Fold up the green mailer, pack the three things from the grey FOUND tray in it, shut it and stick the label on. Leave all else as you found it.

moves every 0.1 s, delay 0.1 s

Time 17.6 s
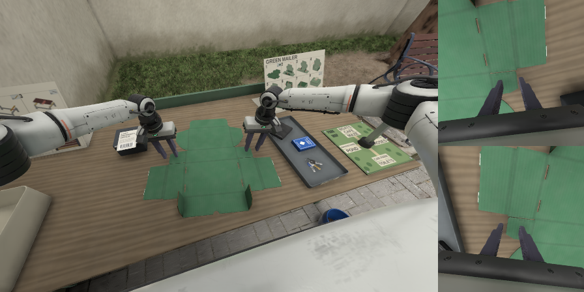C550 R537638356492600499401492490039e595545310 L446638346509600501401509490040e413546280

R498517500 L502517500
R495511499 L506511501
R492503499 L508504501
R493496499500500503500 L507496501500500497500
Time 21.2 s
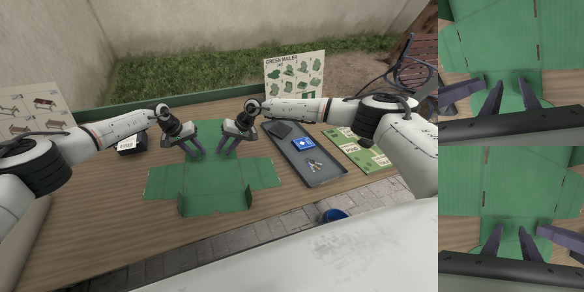C550 R503639353459591496410458490039e587554312 L478639350542591505410542491040e421556282

R502493500500500499500 L497492500500500501500
R507481501500500498500 L493480500500500502500
R513469501501500497500 L488469498500500503500
R520463499501500496500e517475496 L480463495499500504500
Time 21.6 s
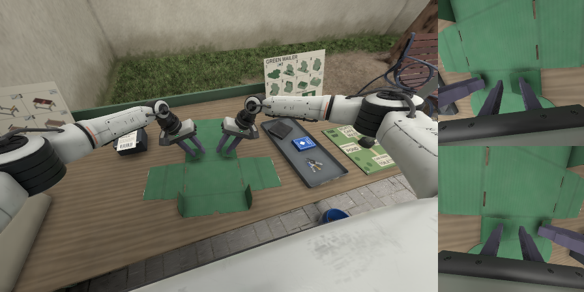C550 R505633352461592496409460490040e590549312 L476633349540592505409540491040e417550281

R527463497500500495500 L473464491499500505500
R536473492500500493500 L466473485499500507500e473473490
R544485487500500491500 L460485478499500508500e470475487
R549494484501500490500 L456494475498500510500e472480484
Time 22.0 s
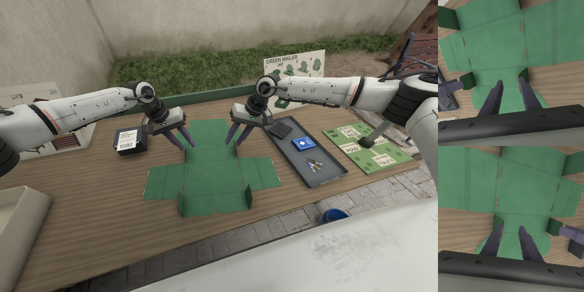C550 R518620350469595497406469490039e600540307 L464619344531595504406531490040e405538276

R550499483501500489500 L454500473498500511500
R547507482500500490500 L457507472499500510500
R544515481500500492500 L460514472499500508500
R541522479500500494500 L465522472498500506500
